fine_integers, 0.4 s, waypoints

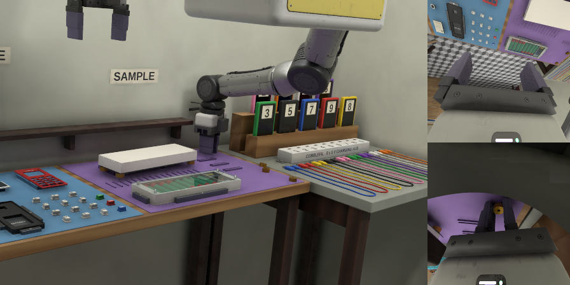R 539 -435 14, 0 0 -100, 26 -96 0, 19. L 420 51 333, 0 0 -100, 0 -100 0, 94. Base. Camera -563 778 405, 65 -73 -22, -73 -68 9
53939,-43503,1411,31132,4162,17,1866,42016,5122,33276,31415,6,-3,9400,0,0,0

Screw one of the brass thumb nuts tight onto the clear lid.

53036,-42572,5397,31162,3887,19,0,42021,5134,33280,31416,9,-3,9400,1,5,1
